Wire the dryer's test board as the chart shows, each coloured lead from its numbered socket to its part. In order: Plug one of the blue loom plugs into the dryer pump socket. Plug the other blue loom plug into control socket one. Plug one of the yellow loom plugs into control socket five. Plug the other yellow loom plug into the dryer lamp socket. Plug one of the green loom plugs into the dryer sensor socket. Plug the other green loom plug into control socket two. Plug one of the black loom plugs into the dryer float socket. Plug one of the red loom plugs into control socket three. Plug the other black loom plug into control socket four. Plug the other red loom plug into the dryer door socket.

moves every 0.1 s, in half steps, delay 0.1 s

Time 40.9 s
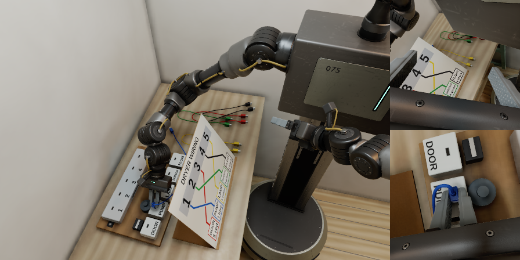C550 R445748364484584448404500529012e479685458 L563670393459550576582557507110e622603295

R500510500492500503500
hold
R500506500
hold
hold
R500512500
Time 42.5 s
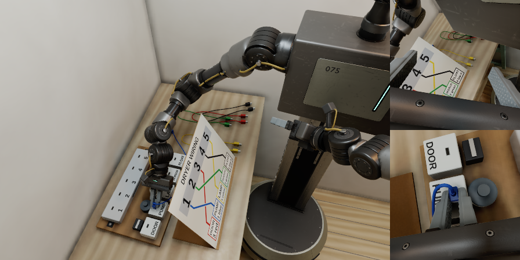C550 R445750364482579442404500529012e483687462 L562670393459550576582557507110e622603295

hold
hold
R500494500500500500510
R500494500500500500509
hold
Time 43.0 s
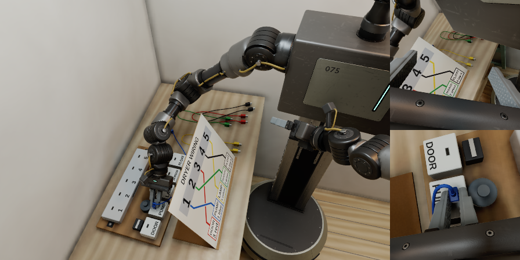C550 R445749364482580442404500529021e482687462 L562670393459550576582557507110e622603295

hold
R502490510500500500509
R502470523
R501452533
R498442536
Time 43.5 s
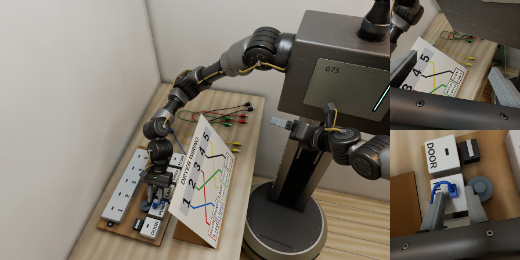C550 R445745367482580442404500530030e482684465 L562670393459550576582557507110e622603295

R494434537500500500512
R486422541501500498500
R488428548510496498500
R497450558524488494500
R509478563533484492500
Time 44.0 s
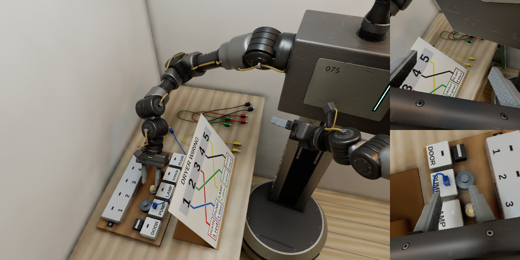C550 R444729377483581444404499529042e476670475 L563670393459550576582557507110e622603295

R516498561538484493500
R518508558539486494500
R516512558539488494500e458430469
R513514561539488494500e459426465
R510514564541490496500e463434460
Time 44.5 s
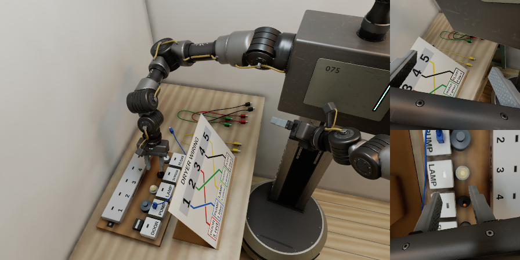C550 R447728394494596474401498515042e465652471 L563670393459550576582557507110e622603295

R509512566541492496500e473462461
R508510567541492496500e483492462
R507510559535492496500e490510465
R505510546530494496500e491504468
R506508539525496498500e488490468
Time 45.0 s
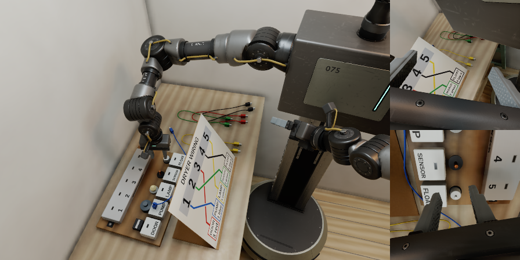C550 R450731410499600507400498506042e458643462 L563670393459550576582557507110e622603295

R504506538524496500500e485476466
R504508538523496498500e486476467
R503506537523496498500e488480465
R504506538523496498500e489484464
R504508541525496498500e489484461
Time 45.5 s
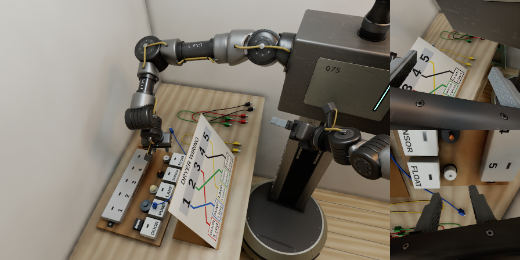C550 R450733419499597526400499503042e455638454 L563670393459550576582557507110e622603295

R505510549527496499500e490488454
R504510554530494499538e491490450
R506512563534494500500e493500447
R508516573538492501500e494506439
R510524583541490501500e498518435
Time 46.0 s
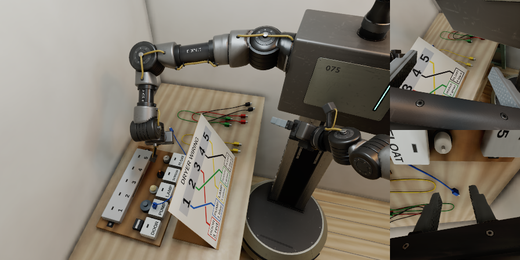C550 R451735432499587549400499498043e452635442 L563670393459550576582557507110e622603295

R509528587538488501500e503532442
R515538595536486502500e508548457
R518544595531484503500e512556471
R517540584524486502500e512552476
R513530561516488503500e512542484
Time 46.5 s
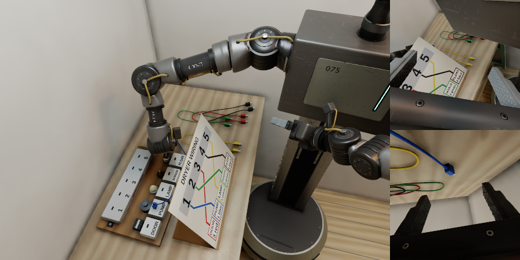C550 R455745457489565575401500486080e454645430 L563670393459550576582557507110e622603295

R508518536509494502500e508528494
R504506514504498501500
R502500501
hold
R500502500500500500460
